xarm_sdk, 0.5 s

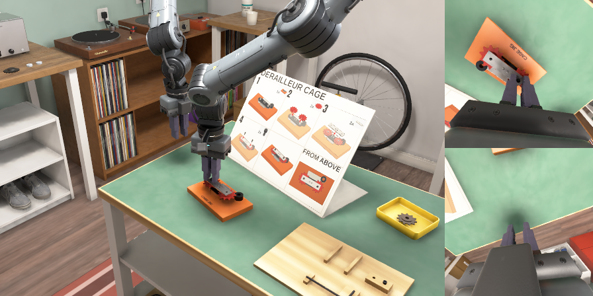R 344 -243 945, 0 0 -100, 100 10 0, 20. L 348 -43 904, 0 0 -100, 58 -81 0, 14. Base. Camera 830 819 1539, -45 -75 -49, -86 51 0
right.set_servo_cartesian([344.5, -243.2, 945.0, 179.9, 0.0, 95.5])
right.set_gripper_position(185)
left.set_servo_cartesian([347.8, -42.7, 903.6, 179.9, 0.2, 35.6])
left.set_gripper_position(127)
base.move(0.0, 0.0, 0.0)

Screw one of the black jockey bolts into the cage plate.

right.set_servo_cartesian([344.4, -243.3, 945.0, 179.8, 0.1, 95.5])
left.set_servo_cartesian([347.1, -42.5, 903.0, 180.1, 0.2, 102.9])
base.move(-0.1, 0.1, 0.0)
